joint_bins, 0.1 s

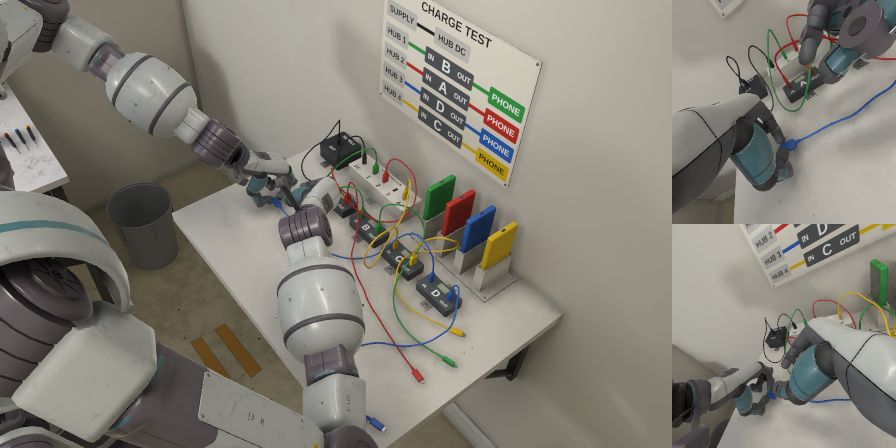R joints 45 30 -62 109 23 -38 95, 603 156 927, -3 84 -54, 100 0 -6, 14, tips 22 34 153, 23 82 155, 8 54 93. L joints 86 60 -113 113 21 -49 88, 604 271 810, 0 -1 -100, -100 0 0, 1, tips 24 -42 132, 27 -73 135, 9 -54 87. Torso joints 543. Base. Camera 73 -696 1882, 41 55 -73, 80 -60 0

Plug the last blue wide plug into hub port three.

127 125 128 125 126 129 128 30 128 128 128 128 128 128 128 128 128 126 132 131 128 130 141 130 0 128 128 128 128 129 128 128 128 127 128 128 128 128
